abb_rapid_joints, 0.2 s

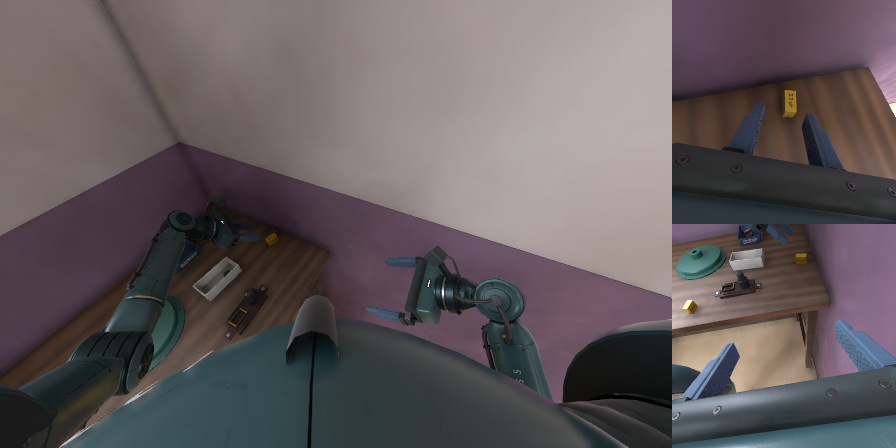R joints -22 7 7 136 -124 79 -57, 327 -125 185, 44 71 -55, 87 -49 6, 110. L joints 28 20 -7 63 64 -68 112, 589 232 80, 42 -61 -68, -83 -56 -1, 45. Torso joints 493. Base. Camera 108 -6 639, 66 -5 -75, -7 -100 0
T_ROB_R: MoveAbsJ [-22.3,7.0,7.1,135.5,-123.9,79.2,-56.6], vmax, fine, tool0;
T_ROB_R: g_MoveTo 110.0;
T_ROB_L: MoveAbsJ [27.7,19.9,-6.5,62.9,63.6,-67.8,111.8], vmax, fine, tool0;
T_ROB_L: g_MoveTo 44.6;
Set_torso [493.4];
Set_base [0.0,0.0,0.0];

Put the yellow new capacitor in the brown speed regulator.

T_ROB_L: MoveAbsJ [27.8,18.6,-7.1,61.8,63.0,-66.7,111.0], vmax, fine, tool0;
T_ROB_L: g_MoveTo 45.8;
Set_base [0.0,0.1,0.0];
